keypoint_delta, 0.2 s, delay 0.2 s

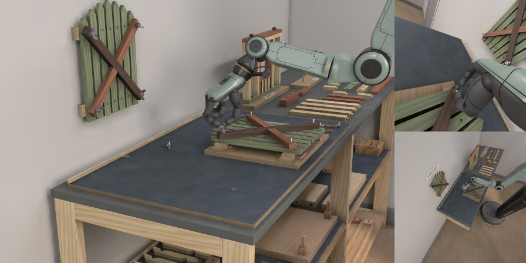R 69 486 1628, 0 100 0, -96 0 -28, 5, tips 22 39 129, 24 74 130, 8 52 89, -13 48 79. Base. Camera 580, -1 29 96, 100 2 0

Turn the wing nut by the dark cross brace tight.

R498500498490500510512500492t500500500i500500500m500500500r500500500 B500500500
